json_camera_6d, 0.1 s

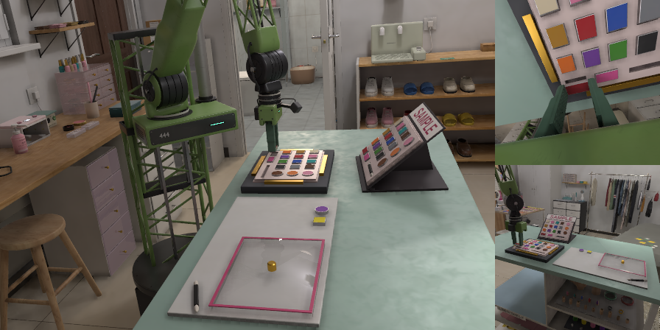R 77 -47 1418, 9 93 34, -23 35 -91, 37. Base. Camera 495, -10 -93 -34
{"arm": {"position": [0.077, -0.047, 1.418], "rotation": [0.970, -0.009, -0.245, -0.226, 0.355, -0.907], "gripper": 0.037}, "base": [0.000, 0.000, 0.000]}

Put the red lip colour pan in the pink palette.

{"arm": {"position": [0.078, -0.047, 1.420], "rotation": [0.970, -0.010, -0.242, -0.223, 0.355, -0.908], "gripper": 0.000}, "base": [0.000, 0.000, 0.001]}
